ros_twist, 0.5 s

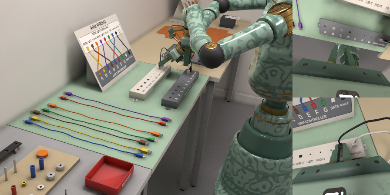R 591 9 68, 70 0 -71, 0 -100 1, 11. L 411 214 181, -1 0 -100, -1 -100 0, 23. Base. Camera 80 1649 729, 30 -84 -45, -93 -37 7

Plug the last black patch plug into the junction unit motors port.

right_twist: {linear: {x: -0.001, y: 0.000, z: -0.024}, angular: {x: 0.00, y: 0.00, z: 0.00}}
right_gripper: {position: 0.000}
left_twist: {linear: {x: 0.000, y: 0.000, z: 0.001}, angular: {x: 0.00, y: 0.00, z: 0.00}}
left_gripper: {position: 0.023}
cmd_vel: {linear: {x: 0.000, y: 0.000}, angular: {z: 0.000}}
